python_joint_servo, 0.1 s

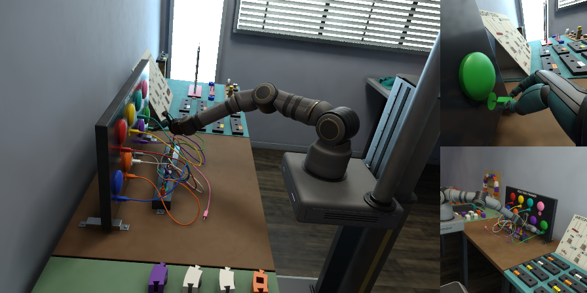R joints 47 84 41 56 39 -39 3, 663 -359 79, 83 -13 -54, -16 -99 -2, 1, tips 12 31 105, 14 51 106, 6 38 55. Torso joints 589. Base. Camera 488 941 734, -7 -88 -48, -99 2 12
arm.servo_j([0.818, 1.469, 0.710, 0.978, 0.674, -0.688, 0.047])
arm.gripper.move(0.001)
arm.move_thumb(0.012, 0.031, 0.105)
arm.move_index(0.014, 0.051, 0.106)
arm.move_middle(0.006, 0.038, 0.055)
torso.move(0.589)
base.move(0.000, 0.000, 0.000)

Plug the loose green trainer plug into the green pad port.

arm.servo_j([0.817, 1.470, 0.710, 0.973, 0.676, -0.685, 0.044])
arm.gripper.move(0.000)
arm.move_thumb(0.014, 0.040, 0.102)
arm.move_index(0.015, 0.039, 0.102)
arm.move_middle(0.006, 0.037, 0.056)
